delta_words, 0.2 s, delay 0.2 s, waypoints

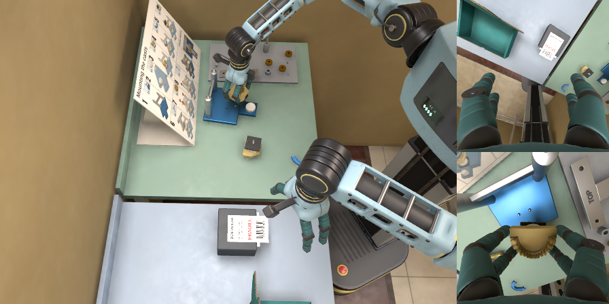R 53 1043 787, 1 100 -1, 51 0 86, 66, tips 19 -40 131, 19 42 131, -19 33 131, -19 -32 131. L 157 754 260, 0 100 0, -43 0 90, 112, tips 19 66 131, 19 -66 131, -19 -66 131, -19 66 131. Camera 1139, 2 88 47, 100 -2 0

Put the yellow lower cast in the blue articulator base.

R left 24 down 5 near 4 ccw 22 tipleft 1 close 15t500516498i500476497m500484497r500514497 L right 1 near 1 tipaway 0
